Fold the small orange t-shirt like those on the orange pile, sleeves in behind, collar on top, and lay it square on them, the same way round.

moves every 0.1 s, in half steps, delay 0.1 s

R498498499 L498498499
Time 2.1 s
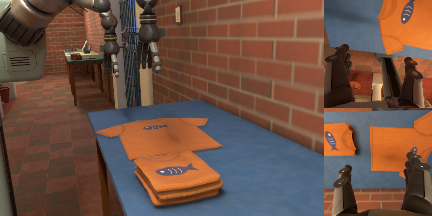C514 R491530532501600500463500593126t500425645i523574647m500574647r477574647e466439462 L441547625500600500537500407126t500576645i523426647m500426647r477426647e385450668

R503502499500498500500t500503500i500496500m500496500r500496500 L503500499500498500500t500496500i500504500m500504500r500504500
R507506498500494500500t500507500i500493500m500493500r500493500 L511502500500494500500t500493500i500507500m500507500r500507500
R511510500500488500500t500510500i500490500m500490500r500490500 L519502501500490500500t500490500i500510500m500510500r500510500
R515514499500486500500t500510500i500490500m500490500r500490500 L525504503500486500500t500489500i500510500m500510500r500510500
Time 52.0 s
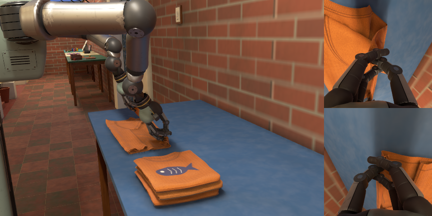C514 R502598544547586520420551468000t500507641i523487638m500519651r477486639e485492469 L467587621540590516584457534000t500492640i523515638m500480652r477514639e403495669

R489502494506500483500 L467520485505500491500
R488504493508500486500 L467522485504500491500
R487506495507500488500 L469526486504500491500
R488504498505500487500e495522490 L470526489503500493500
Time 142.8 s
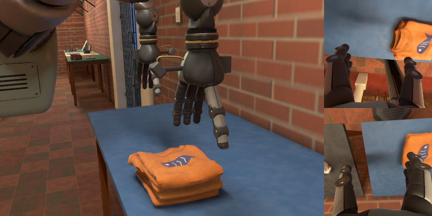C514 R520545394500600501467499595126t500424645i523574646m500574646r477574647e515455321 L490548514500600500533500406126t500575645i523426647m500426647r477426646e429456550

hold
hold
hold
R493502506 L502500494
R491504514 L507500488
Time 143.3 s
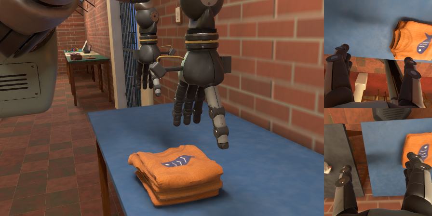C514 R520545394500600501467499595126t500424645i523574646m500574646r477574647e515455321 L490548513500600500533500406126t500576645i523426647m500426647r477426646e429456550

R491504518 L508502484
R490504520 L511504483
R488506521 L512504481
R485506522 L512504479
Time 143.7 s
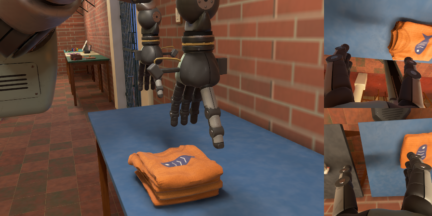C514 R519546397500600501467499595126t500424645i523574646m500574646r477574647e517454326 L493549510500600500533500406126t500576645i523426647m500426647r477426646e433455549

R486508525 L515504478
R486508527 L516506476
R485510529 L516508476
R483510532 L516508474
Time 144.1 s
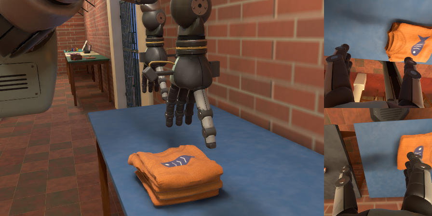C514 R516548403500600501467500595126t500424645i523574646m500574647r477574647e520454332 L496550506500600500533500406126t500576645i523426647m500426647r477426646e439455547

R483512534500500500500e514492548 L519508473
R483512534 L520510471
R482512536 L518512468
R480514535 L521512467
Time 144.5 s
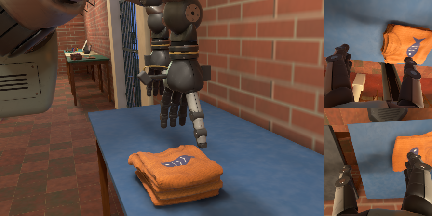C514 R513551409500600500467500594126t500424645i523574646m500574647r477574647e523452342 L500552501500600500533500406126t500576645i523426647m500426647r477426646e445455543

R479516537 L522512465e538500474
R481516540 L522514465
R481516540500500500500 L522514465
R479518539 L522516465
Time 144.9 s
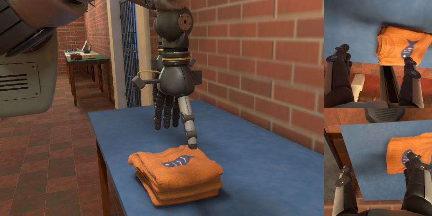C514 R509554418500600501467500594126t500424645i523574646m500574647r477574647e526453353 L505555494500600500533500406126t500576645i523426647m500426647r477426646e453456538

R478520541 L522518465
R480520542e504504557 L522518465
R480520542e501504558 L522518464
R479520543e504514557 L523520462
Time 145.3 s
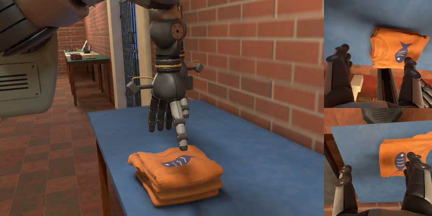C514 R505559428500600500467500594126t500424645i523574646m500574647r477574647e528455366 L511560485500600499533500406126t500576645i523426647m500426647r477426646e461458533

R477522545 L523522462
R476524546 L524524460
R475526548 L525526456
R476526553 L526526454
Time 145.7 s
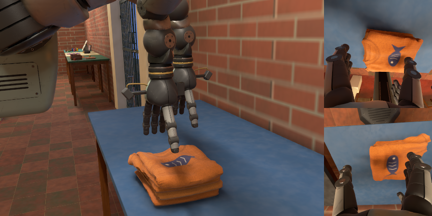C514 R500564438500600500467500594126t500424645i523574646m500574647r477574647e528458379 L516565477500600499533500406126t500576645i523426647m500426647r477426646e469461526

R476528551 L526530454
R478528547 L524532458
R481530540e489520551 L519532467
R485530529 L514532475
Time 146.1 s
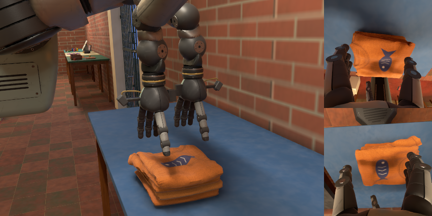C514 R495571449500600500467500594126t500424645i523574646m500574647r477574647e527463392 L522571468500600499533499406126t500576645i523426647m500426647r477426646e477466517

R490532515 L506534485
R494534504 L500536494
R498536499 L499536497
R498538499 L498538499
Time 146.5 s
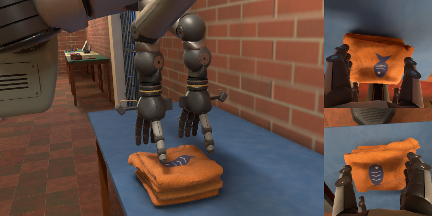C514 R493578454500600500467500594126t500424645i523574646m500574647r477574647e526468399 L524579464500600499533499406126t500576645i523426647m500426647r477426646e480472513

R498534499 L498534499
R498528499 L498528499
R498522499 L497522501
R498518499 L497518501
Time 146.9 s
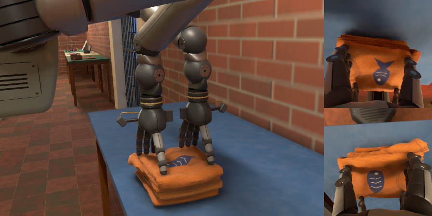C514 R493586454500600500467500594126t500424645i523574646m500574647r477574647e526474401 L524587464500600499533499406126t500576645i523426647m500426647r477426646e482477512

R497510501 L496510500
R497504503 L497504501
R494500504 L496500505
R491500507t500501499 L493500508t500500499
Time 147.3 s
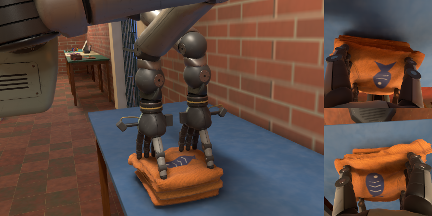C514 R493588454500600501467500594126t500424645i523574646m500574647r477574647e526476402 L524589465500600499533499406126t500576645i523426647m500426647r477426646e482478513

R490500509 L489498511
R492500510 L489498511
R492498510e494498511 L491498512
R490498509e493496512 L493498508502500501500e497494501
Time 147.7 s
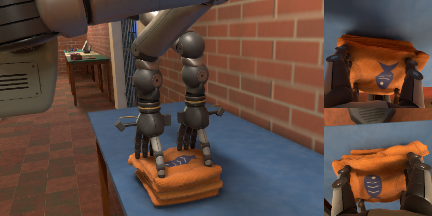C514 R492589456500600500467500594126t500424644i523574646m500574647r477574647e526477404 L523590466500600499533499406126t500576645i523426647m500426647r477426646e481478515

R493498506t500501501 L494498504e501496496
R497498503 L495498502e500498500
R497494501 L495494502t500499501
R498488499 L497488501
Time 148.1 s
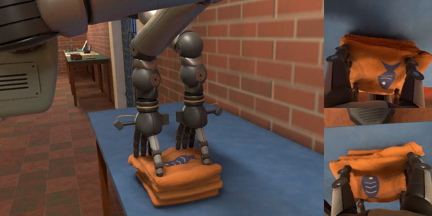C514 R490588458500600500467500594126t500424644i523574646m500574647r477574647e524476406 L522589468500600500533500406126t500576644i523426647m500426647r477426646e480477515

R498484499 L498484499
R498482499 L498482499
R498482499 L499482497
R498484499 L499484497
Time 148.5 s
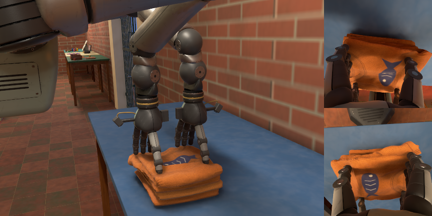C514 R490586458500600501467500594126t500425645i523574646m500574647r477574647e524474405 L521587469500600500533500406126t500576645i523426647m500426647r477426646e480475516

R499486497 L496486499
R499486497 L498484499
R498486499t500499500 L498484499
R498486499 L498486499
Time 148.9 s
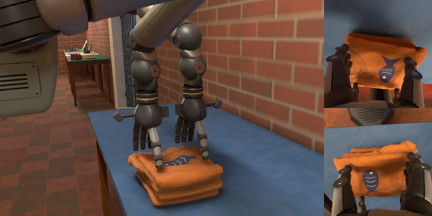C514 R490583458500600501467499594126t500425645i523574646m500574647r477574647e524472404 L521584469500600500533500406126t500575645i523426647m500426647r477426646e479473516

R498486499 L498486499
R499486497 L499486497
R499488497 L499488497
R498488499 L498488499
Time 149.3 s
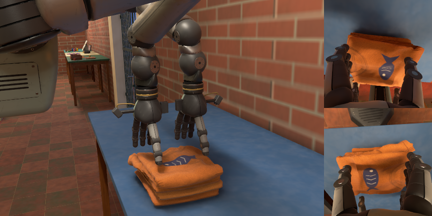C514 R490580458500600501467499594126t500424645i523574646m500574647r477574647e524470403 L521581469500600500533500406126t500575645i523426647m500426647r477426646e478472517

R498488499 L498488499
R498490499 L498488499
R498490499 L498490499
R499490497 L499490497
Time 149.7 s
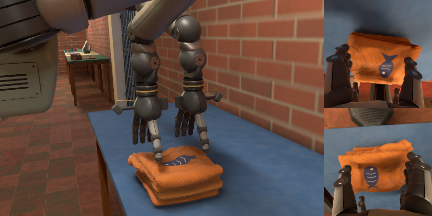C514 R490578458500600501467499594126t500424645i523574646m500574647r477574647e524469403 L522579469500600500533500406126t500575645i523426647m500426647r477426646e478470517

R499492497 L499492497
R498494499 L499492497
R498496499
hold
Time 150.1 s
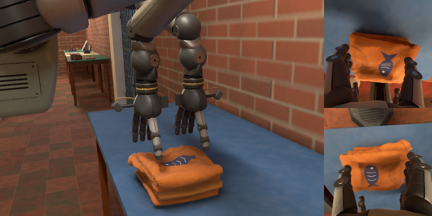C514 R490576458500600501467499594126t500424645i523574646m500574647r477574647e524468402 L522577469500600500533500406126t500575645i523426647m500426647r477426646e478469517

hold
hold
R499498497
R500498496 L496498499
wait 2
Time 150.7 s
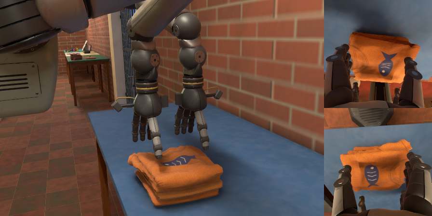C514 R490576458500600501467499594126t500424645i523574646m500574647r477574647e524468402 L521577469499600500533500406126t500575645i523426647m500426647r477426646e478469517

hold
R500502496 L501502496
R503506493 L503506493
R504510489 L504508489
R505512487 L507510488
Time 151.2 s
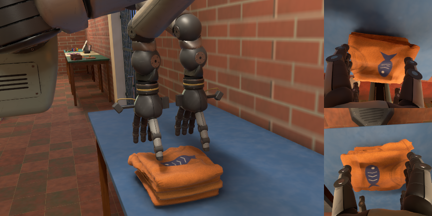C514 R491577457500600501467500594126t500424645i523574646m500574647r477574647e525468402 L522578468499600500533500406126t500575645i523426647m500426647r477426646e478470516

R505514487 L507514488
R505514487 L505516487
R505518487 L505518487
R504520489e503510497 L504520489
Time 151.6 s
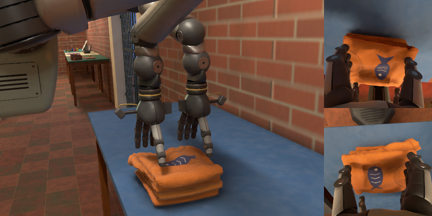C514 R493580454500600501467499594126t500424645i523574646m500574647r477574647e526470400 L524581465499600500533500406126t500575645i523426647m500426647r477426646e480472514

R501522492e501510503 L501522492
R500522496 L499522497
R498522499 L498522499
R498520499 L498520499
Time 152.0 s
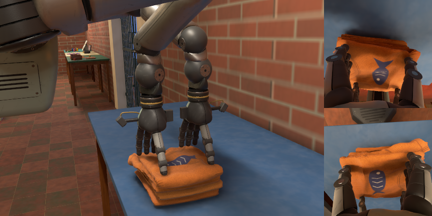C514 R493585453500600501467500594126t500424645i523574646m500574647r477574647e527473400 L524586464499600500533500406126t500575645i523426647m500426647r477426646e482475512

R499518497 L499518497
R499518497 L499516497
R498514499t500501500 L498514499
R498510499 L498510499
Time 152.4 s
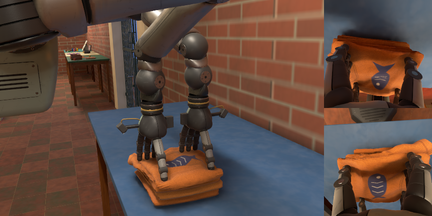C514 R493589453500600500467500594126t500424645i523574646m500574646r477574647e527476401 L524590464499600500533500406126t500575645i523426647m500426647r477426646e483478511

hold
L498506499m500501500r500500501
Rt500503501
hold
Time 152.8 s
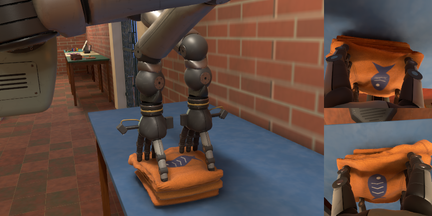C514 R493590453500600501467500594126t500423644i523574646m500574646r477574647e527477401 L524591464500600500533500406126t500576645i523426647m500425646r477425646e483479511

Rt500503502
Ri500499501 L497506501
R497506501t500504502 L497506503m500502501
R497506503 L496504505
R496504505t500504502m500499501 L496504505i500501499m500502501
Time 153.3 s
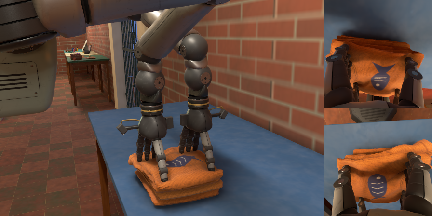C514 R493590453500600500467500594126t500423644i523574647m500574646r477574647e527477401 L524591464500600500533500406126t500576645i523426647m500425646r477426647e483479511

R495504507t500505502i500499500 L495506507t500499500
R495504509 L494504511
R492504510 L494504511r500500499
R492504510t500506503 L493504512t500497501i500499500m500501500
